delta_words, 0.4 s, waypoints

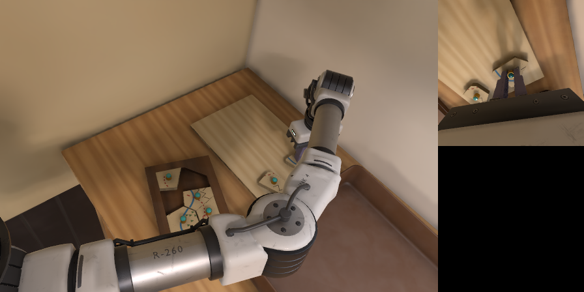R 278 695 542, 1 100 1, 94 -1 34, 13. Base. Camera 1530, 8 78 62, 99 -10 0

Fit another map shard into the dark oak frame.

R left 6 up 30 near 1 cw 3 close 13
